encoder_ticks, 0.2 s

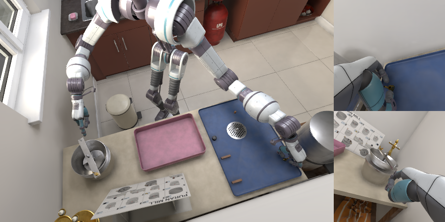R joints 40 44 -39 117 33 -52 20, 656 -118 102, 22 14 -97, 83 50 26, 0, tips 45 96 117, 40 136 150, 8 50 80. L joints 3 30 68 82 17 -68 15, 187 984 12, 0 0 -100, -23 -97 0, 14, tips 24 -34 133, 26 -82 135, 9 -55 93. Torso joints 514. Base. Camera 752 675 1113, -37 -35 -86, -56 83 -9
2505,2547,1605,3378,2424,1457,2274,0,45,96,117,40,136,150,8,50,80,2078,2394,2825,2986,2244,1272,2214,14,24,-34,133,26,-82,135,9,-55,93,514,0,0,2048

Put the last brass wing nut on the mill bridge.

2505,2547,1605,3377,2425,1458,2274,0,45,96,117,40,136,149,8,50,80,2079,2391,2821,2978,2241,1283,2212,14,24,-33,133,26,-82,135,9,-55,93,514,0,0,2048
